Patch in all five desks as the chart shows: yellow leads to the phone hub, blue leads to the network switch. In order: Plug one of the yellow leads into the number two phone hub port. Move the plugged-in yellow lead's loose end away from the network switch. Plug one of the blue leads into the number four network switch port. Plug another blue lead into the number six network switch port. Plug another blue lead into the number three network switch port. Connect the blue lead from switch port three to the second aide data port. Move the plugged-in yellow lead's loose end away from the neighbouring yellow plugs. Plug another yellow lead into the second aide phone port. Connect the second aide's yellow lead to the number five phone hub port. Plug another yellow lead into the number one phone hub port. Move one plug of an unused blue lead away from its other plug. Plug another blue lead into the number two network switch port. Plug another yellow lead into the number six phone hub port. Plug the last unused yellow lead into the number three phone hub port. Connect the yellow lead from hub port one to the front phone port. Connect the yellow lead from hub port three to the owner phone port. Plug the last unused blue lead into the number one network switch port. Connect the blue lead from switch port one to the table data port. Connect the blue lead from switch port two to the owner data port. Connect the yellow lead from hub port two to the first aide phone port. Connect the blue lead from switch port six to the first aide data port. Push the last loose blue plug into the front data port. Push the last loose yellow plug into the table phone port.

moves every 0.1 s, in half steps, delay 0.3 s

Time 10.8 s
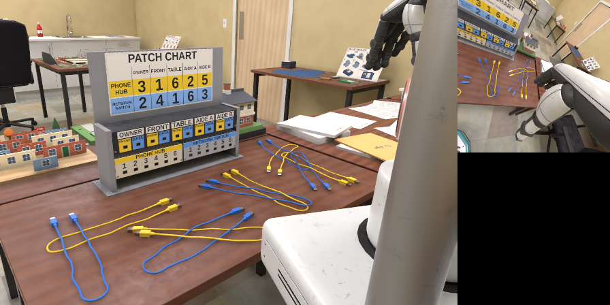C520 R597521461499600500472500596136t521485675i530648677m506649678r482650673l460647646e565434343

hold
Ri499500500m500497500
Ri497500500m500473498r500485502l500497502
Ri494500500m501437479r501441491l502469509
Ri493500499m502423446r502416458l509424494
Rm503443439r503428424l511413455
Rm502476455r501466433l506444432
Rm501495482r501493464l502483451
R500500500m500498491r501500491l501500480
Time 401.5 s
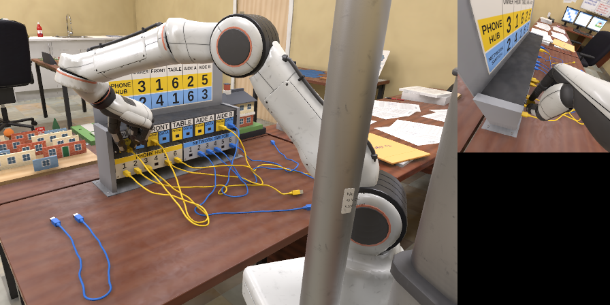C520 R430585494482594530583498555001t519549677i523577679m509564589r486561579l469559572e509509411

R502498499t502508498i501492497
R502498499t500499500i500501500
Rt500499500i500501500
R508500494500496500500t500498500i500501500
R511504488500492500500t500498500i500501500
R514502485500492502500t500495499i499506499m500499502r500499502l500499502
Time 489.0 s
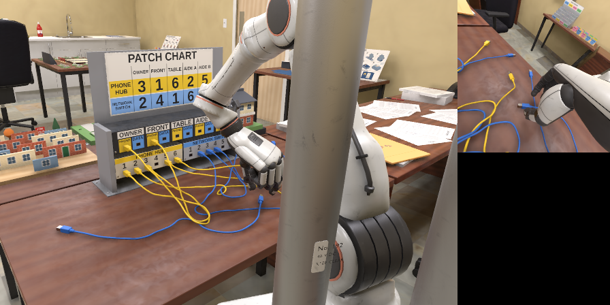C520 R527612480509598517590500457022t521536676i522597678m508562605r486557594l470555585e529497400

hold
hold
hold
hold
R502498499
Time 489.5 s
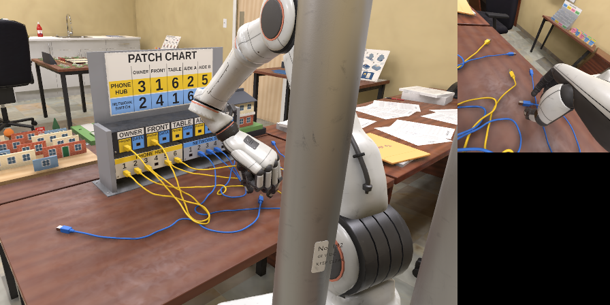C520 R526612480509598518590500457022t521536676i522597678m508562605r485557594l470555585e529498401

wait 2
R496498501498492493500t500502500i500499500
R487500501496484484500t500508500i500493500
R484502500496482483500t500511500i501490500
R486502499496482483500t500511500i501490500
R488500499496482483500t500509500i501490500
R486502499496484483500t500501499i500498499m500500499r500500498l500500499
R485502501496484483500t500499500i499500500m500499500r500500499l501500500
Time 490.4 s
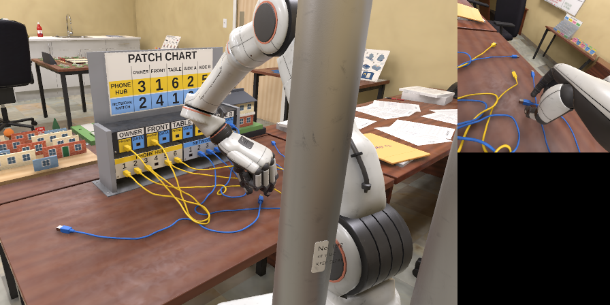C520 R524613481517597516594489467010t521544676i523589678m508562605r485557594l470555585e524500402

R485502501496484483500t500499500i499500500l501500500
R486502499494482482500t500503500i499497500m500500498r500500499l500500499
R488504499496484484500t500500501i500500501m501500500r500500501l500500501
R494510499499490489500t500499500i500501500m500500501
R502516499t500502499i500498499m500500499r500501499l501500499
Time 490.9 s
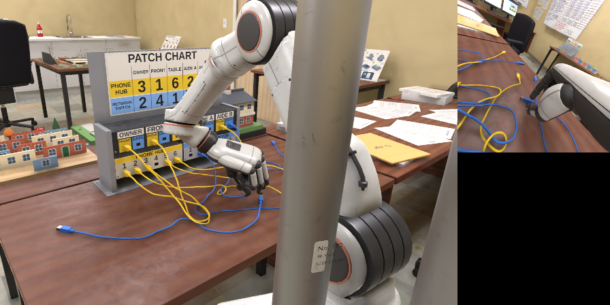C520 R520613481532593515594470485003t521549676i522584678m509562605r486557593l470555584e518504404

R507514498t500502500i500498500m500500501r500501500l501500500
R509506498t500503500i500498500m500500499r500500499l500500499
R511500497t500502500i500499500m500500497r500500497l500501498
R516498496t500503499i500497499m500499495r500500496l501500496
R517498496t499500500i500501500m500500501r500500501l501500501
